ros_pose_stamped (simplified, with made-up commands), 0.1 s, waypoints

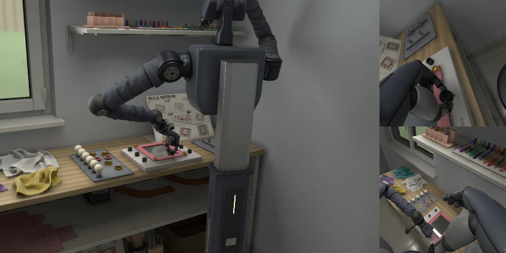R 287 -29 1459, -33 38 -87, 76 65 0, 96, tips 15 -12 123, 21 106 124, 4 106 125, -13 107 122, -28 104 102. L 315 130 836, 0 0 -100, -43 90 0, 11, tips 15 -27 124, 15 -62 125, 6 -45 63, -10 -43 56, -22 -42 51. Base. Camera -1414 618 1503, 91 -30 -28, -30 -95 5
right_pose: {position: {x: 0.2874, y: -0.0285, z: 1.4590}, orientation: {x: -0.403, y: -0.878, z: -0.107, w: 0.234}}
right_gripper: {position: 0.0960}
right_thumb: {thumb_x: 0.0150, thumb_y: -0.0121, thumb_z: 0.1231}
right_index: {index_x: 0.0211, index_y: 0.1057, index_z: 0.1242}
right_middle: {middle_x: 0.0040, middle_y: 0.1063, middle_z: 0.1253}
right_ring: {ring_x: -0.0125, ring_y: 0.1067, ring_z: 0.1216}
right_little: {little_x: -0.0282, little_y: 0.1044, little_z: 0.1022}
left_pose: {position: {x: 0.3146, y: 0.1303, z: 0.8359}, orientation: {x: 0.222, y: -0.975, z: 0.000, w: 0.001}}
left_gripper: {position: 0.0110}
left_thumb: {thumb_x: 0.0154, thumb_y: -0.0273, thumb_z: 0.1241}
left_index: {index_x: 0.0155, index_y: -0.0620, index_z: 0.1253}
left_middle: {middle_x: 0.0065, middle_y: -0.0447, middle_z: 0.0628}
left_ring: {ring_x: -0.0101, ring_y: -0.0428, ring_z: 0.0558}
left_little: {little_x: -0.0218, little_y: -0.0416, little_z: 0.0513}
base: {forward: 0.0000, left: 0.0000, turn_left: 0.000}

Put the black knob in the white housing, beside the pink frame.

right_pose: {position: {x: 0.2877, y: -0.0285, z: 1.4587}, orientation: {x: -0.407, y: -0.876, z: -0.108, w: 0.235}}
right_thumb: {thumb_x: 0.0149, thumb_y: -0.0120, thumb_z: 0.1231}
left_pose: {position: {x: 0.3169, y: 0.1222, z: 0.8278}, orientation: {x: 0.244, y: -0.970, z: -0.001, w: -0.001}}
left_gripper: {position: 0.0000}
left_thumb: {thumb_x: 0.0172, thumb_y: -0.0422, thumb_z: 0.1201}
left_index: {index_x: 0.0175, index_y: -0.0486, index_z: 0.1208}
left_middle: {middle_x: 0.0065, middle_y: -0.0448, middle_z: 0.0628}
left_ring: {ring_x: -0.0107, ring_y: -0.0437, ring_z: 0.0554}
left_little: {little_x: -0.0214, little_y: -0.0416, little_z: 0.0513}
base: {forward: 0.0003, left: 0.0000, turn_left: 0.000}
